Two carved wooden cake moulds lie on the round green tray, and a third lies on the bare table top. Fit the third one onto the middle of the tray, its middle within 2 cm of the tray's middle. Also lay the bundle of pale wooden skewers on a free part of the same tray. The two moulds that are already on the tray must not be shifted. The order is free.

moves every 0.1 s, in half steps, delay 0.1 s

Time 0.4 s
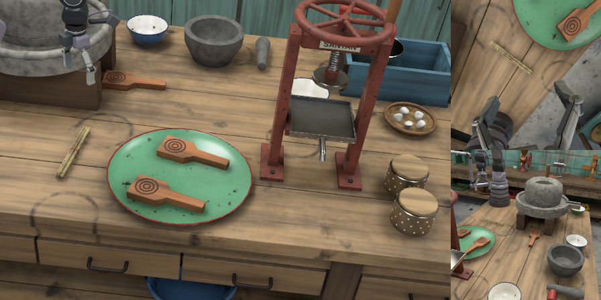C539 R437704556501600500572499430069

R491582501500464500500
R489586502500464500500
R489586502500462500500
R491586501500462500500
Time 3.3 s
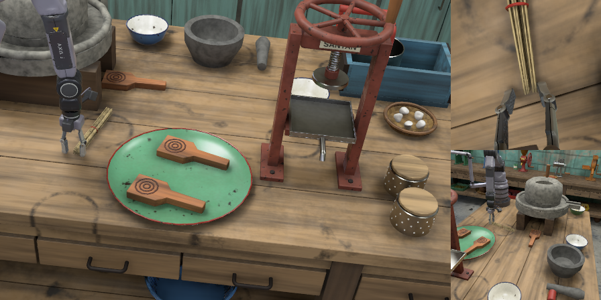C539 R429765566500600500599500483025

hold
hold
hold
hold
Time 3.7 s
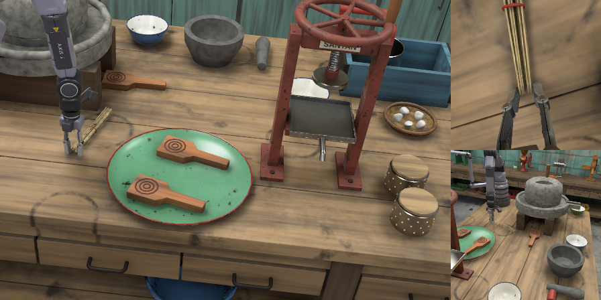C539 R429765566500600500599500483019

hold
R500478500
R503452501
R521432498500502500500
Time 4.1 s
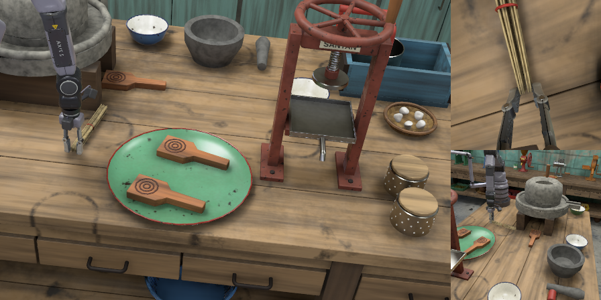C539 R429760566500600500599500483019

R543428493500504500500
R573450487500508500500
R594482485500510500500
R604500483500512500500
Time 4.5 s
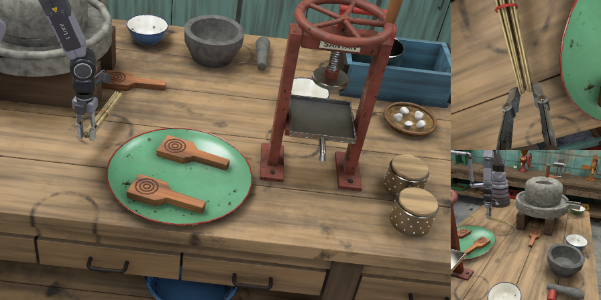C539 R440750564500600500598500479019

R607508484500512500500
R604512483500512500500
R600516484502510499500
R580514487502508499500
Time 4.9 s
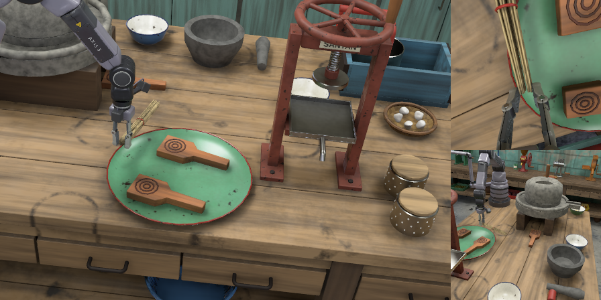C539 R465752560499600500595501470019

R558512493499506498500
R531506496499504498500
hold
hold
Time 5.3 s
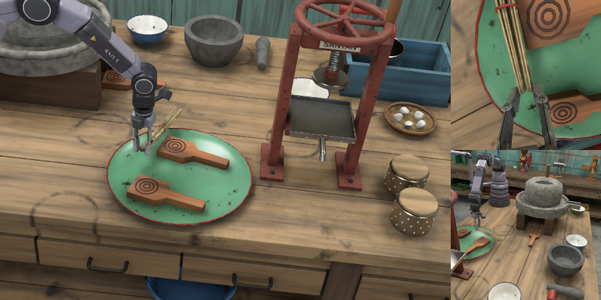C539 R473754559500600500594500467019

hold
R478500503502498499500
R453500505500496500500
R432500507500494500500
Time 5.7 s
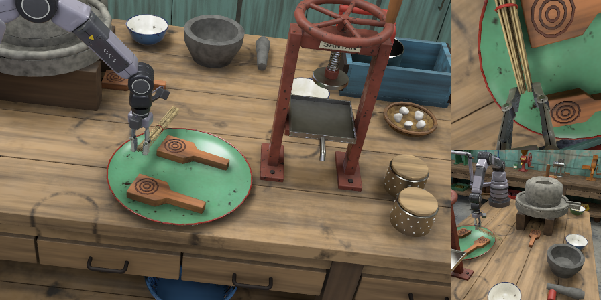C539 R468754559500600500595500468019

R419500509500494500500
R413500510500494500500
R415500509500492500500
R422510506501494502500
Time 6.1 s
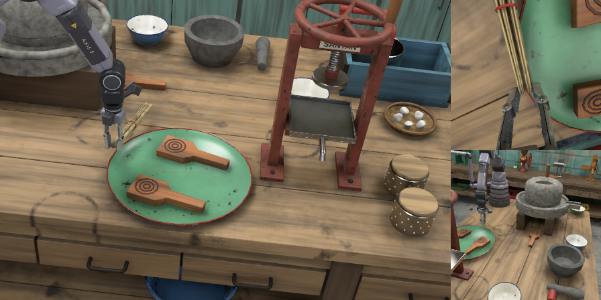C539 R451754561501600500596499473019

R432524507501494502500
R459538503
R482544502
R496538501
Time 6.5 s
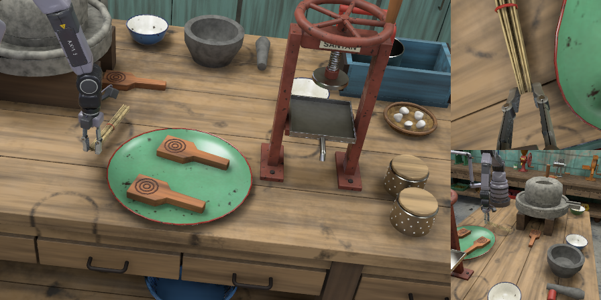C539 R441761562500600500597500476019

R500526500500500500519
R500514500
hold
hold
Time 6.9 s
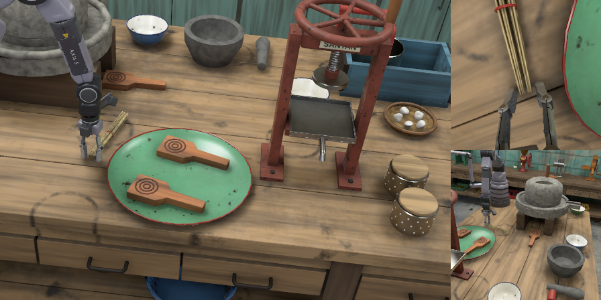C539 R441765562500600500597500476035

hold
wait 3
R508498519500502500500
R515494540500504500500
R518494560500504500500
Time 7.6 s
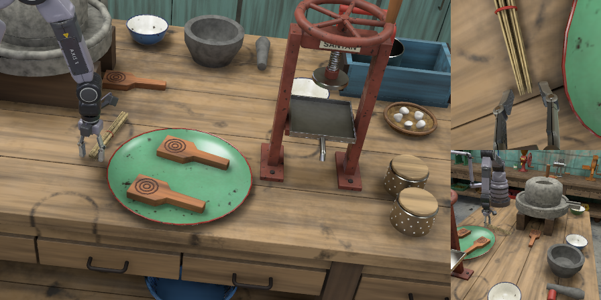C539 R441764564500600500597500475038

R522496569500506500500
R522500569500506500500
R520504562500504500500
R517506551500504500500
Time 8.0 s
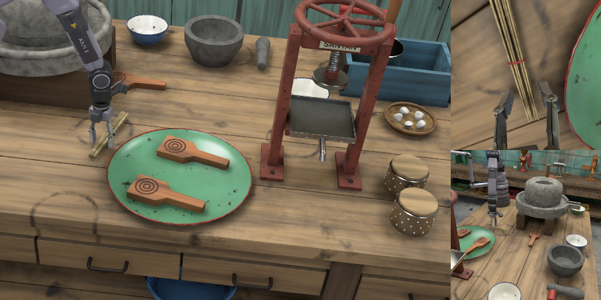C539 R446764579500600500596500471038

R512506540
R508504523
hold
hold
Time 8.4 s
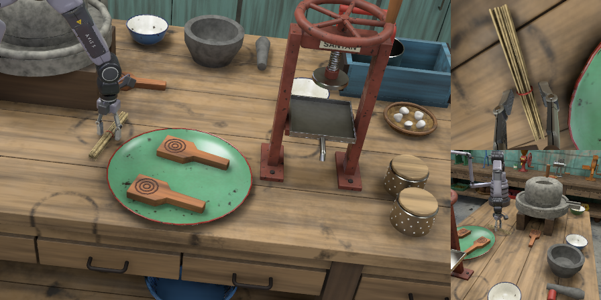C539 R449765586500600500595500470038

R499500498500502500462
hold
R500500500
hold
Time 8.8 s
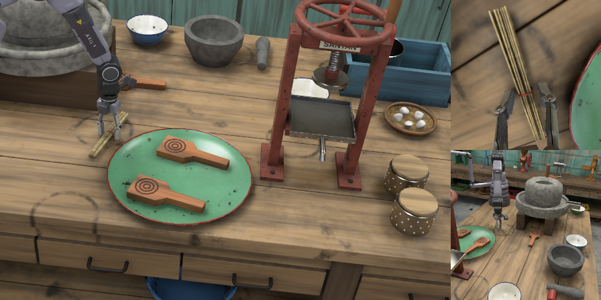C539 R448765586500600500595500469032

hold
hold
hold
hold
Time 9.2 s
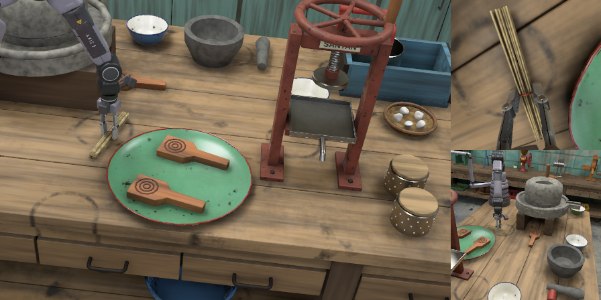C539 R449765586500600500595500469019

hold
hold
R500476500
R502450496
R518434481
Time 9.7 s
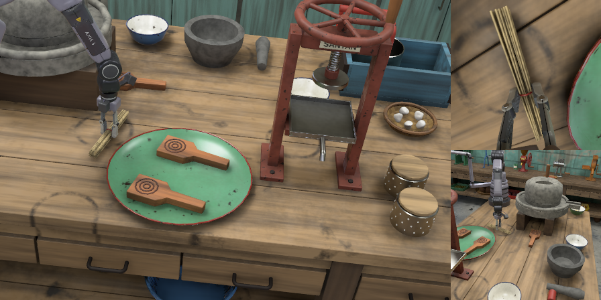C539 R449760586500600500595500469019

R535434459
R555458439
R567488424500502500500
R572510418
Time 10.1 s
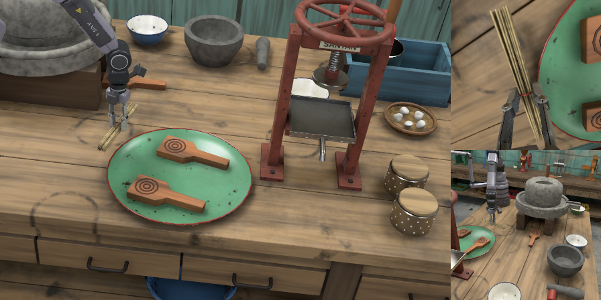C539 R459751574499600500595501468019

R570518422499502498500
R556516436499502498500
R539512454500502500500
R520508477
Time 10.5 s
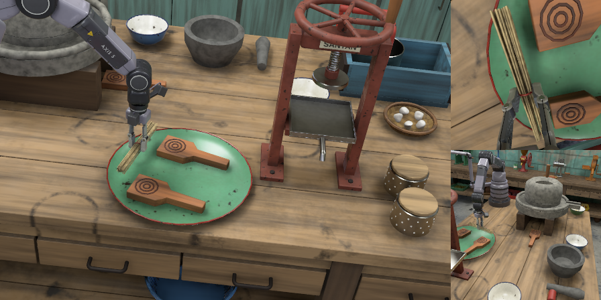C539 R471754561500600500594500467019

hold
hold
R500500500
R500502500
R500514500
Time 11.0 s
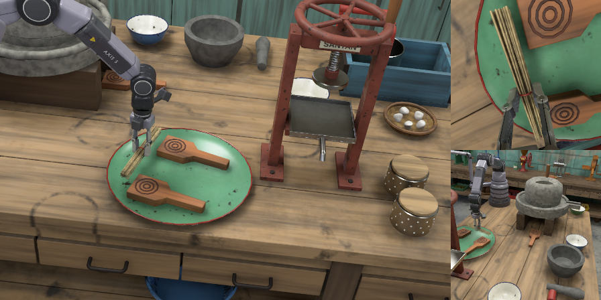C539 R472755559500600500594500467019

R501526502
R501534502
R500534500
R500526500
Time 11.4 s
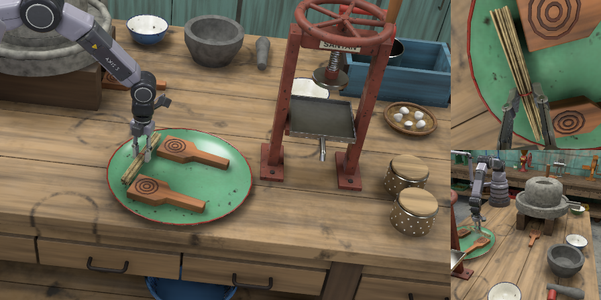C539 R472761559500600500594500467019

R500520500
R500510500
hold
hold
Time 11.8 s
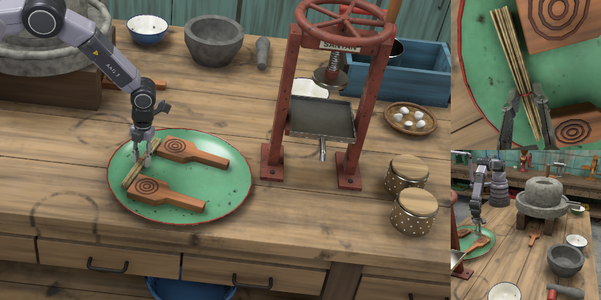C539 R472764559500600500594500467019

R500500500500500500511
hold
hold
hold
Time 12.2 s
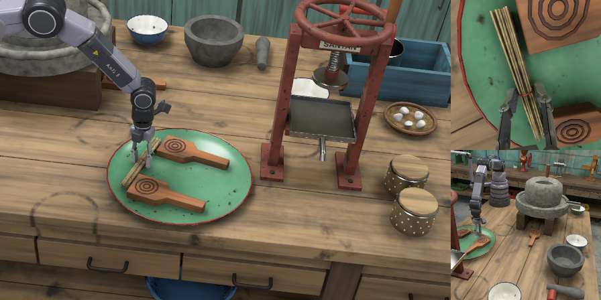C539 R472764559500600500594500467030

hold
hold
R500480500
R499454503
R498430511
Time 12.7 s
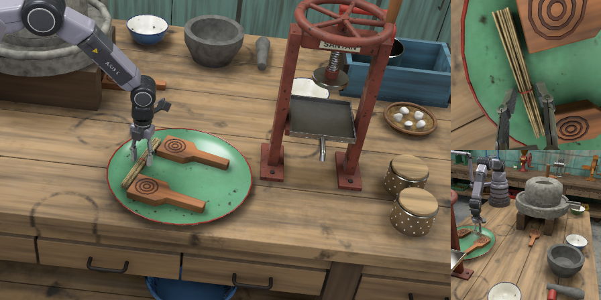C539 R472759559500600500594500467030

R495422528
R489442558500498500500
R483470586498496501500
R480490600
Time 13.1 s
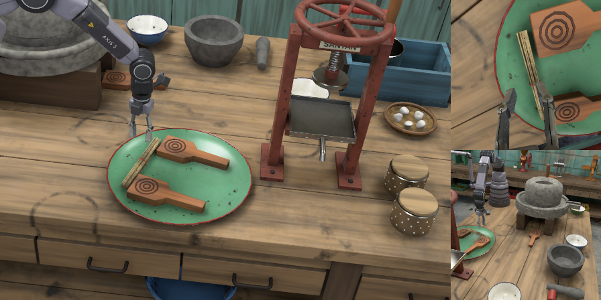C539 R470747571500600499595500468030

R481498602498498501500
R481500602500496500500
R481500602500496500500
R481500602
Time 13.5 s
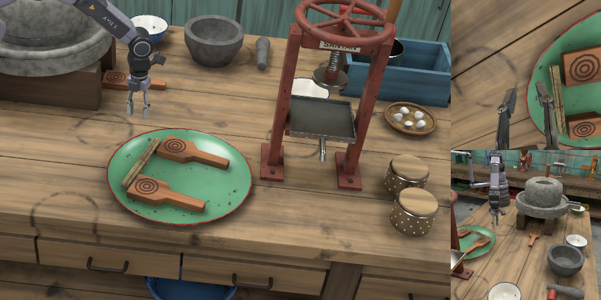C539 R467747590500600499595500470030

R481500602498498501500
R480500600498496501500
R481502602
R481500602500496500500
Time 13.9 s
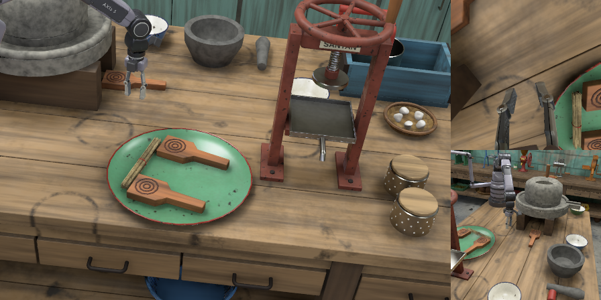C539 R462747612499600498596500472030

R480500600
R481500602500496500500
R484500595
R486500577497498499500
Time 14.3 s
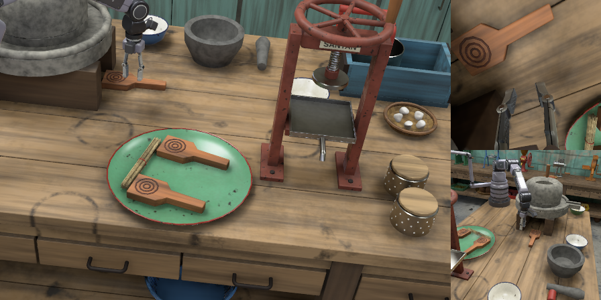C539 R458747636499600497597500474030

R490500553
R495500528
hold
hold
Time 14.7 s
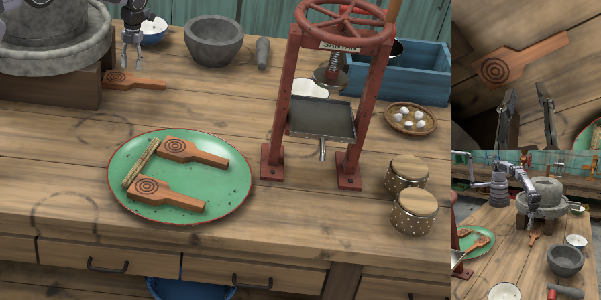C539 R456747643499600496597500475030

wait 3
R502500499
hold
R502502499
hold
R500500500
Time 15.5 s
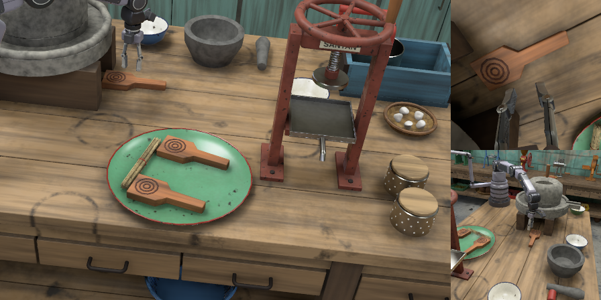C539 R457747643499600496597500475030

R499500503503498501500
R502510513507498500500
R505522526514500496500
R505536540522500493500
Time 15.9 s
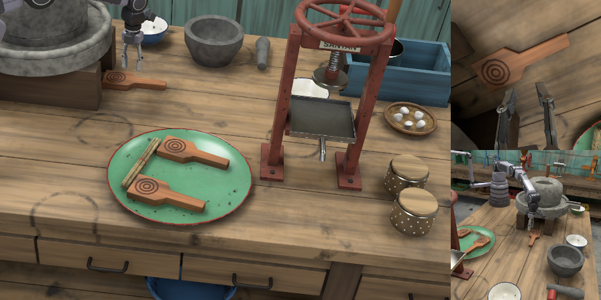C539 R457748645500600500597500476030

R507544546526500492500
R507546539521500496500
R504540524513500498500
R502532511
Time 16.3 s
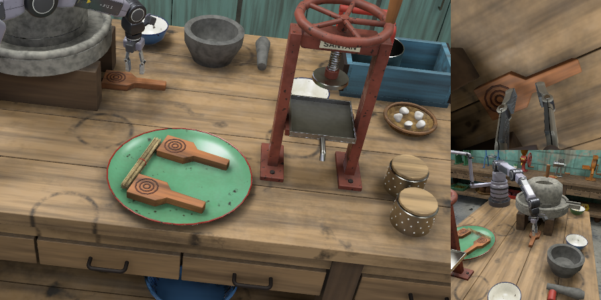C539 R458757653504599515597500475030

R501522502
hold
hold
hold
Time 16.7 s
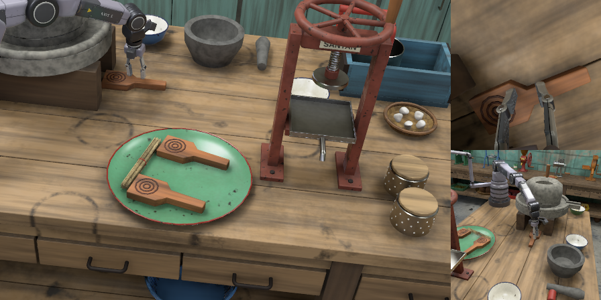C539 R458760654504598517597500475030

R508506483502500499500
R515506466504500499500
R521506452504500499500
R523506448504500499500
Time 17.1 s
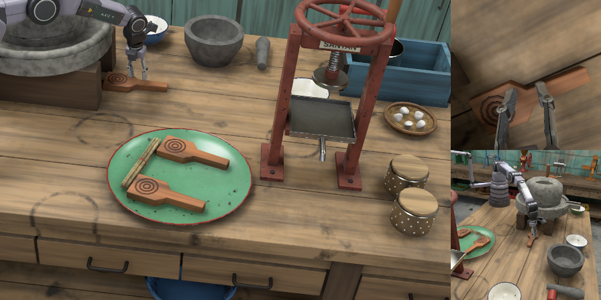C539 R461760649505598519597500475030

R527504443507500500500
R528504441507500500500
R526506442506500498500
R527504443506500498500
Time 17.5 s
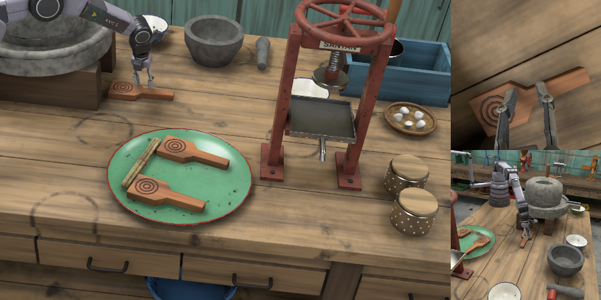C539 R467760638506597524597500475030

R527504443506500498500
R525504444506500498500
R523506448504498499500
R520506458504498499500
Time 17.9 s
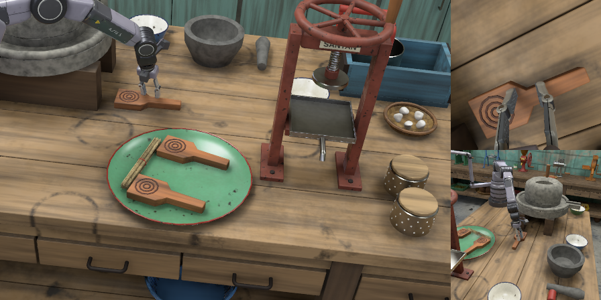C539 R472760627508595529597500476030

R509506474
R502506489
hold
hold
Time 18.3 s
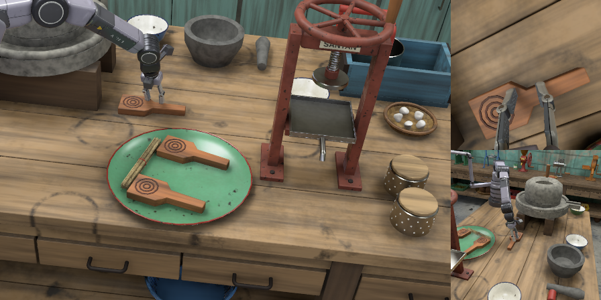C539 R475760623508595531597500476030

R498484497498502501540
R499464496498506501540
R502464499497516502540
R502482499495528503540
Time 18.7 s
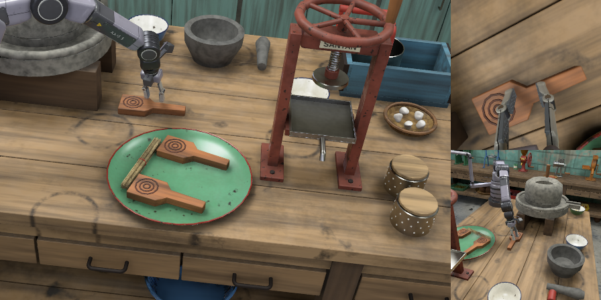C539 R475756622508595530596500473038

R503496498495534503540
R505500497494536502534
R503500498496536501500
R503500498496536501500
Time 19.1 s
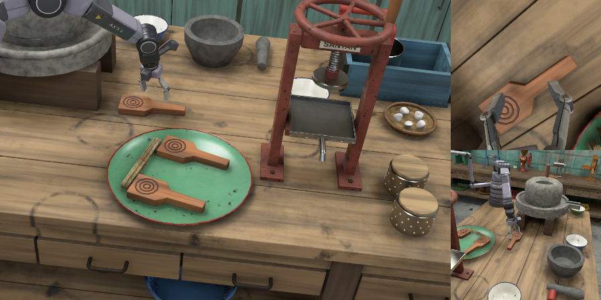C539 R475755622513596523586500450072

R503502498497536499500
R503502498497538499500
R503500498498538501500
R503502498498536501500
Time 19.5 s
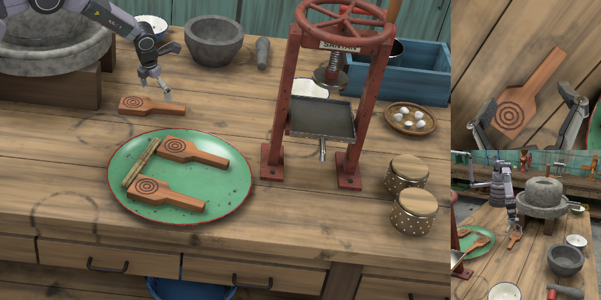C539 R476755622518597518572499431084

R503502498499536498500
R503502498498536497500
R503500498499536496500
R503500498501536497500
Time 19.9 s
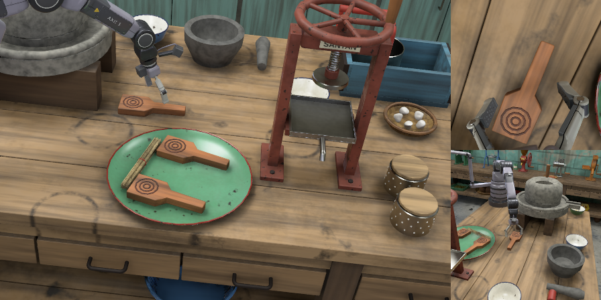C539 R477755621523597512551498414084

R503500498501536497500
R505502497501538494500
R503502498501538494500
R503502498503536493500
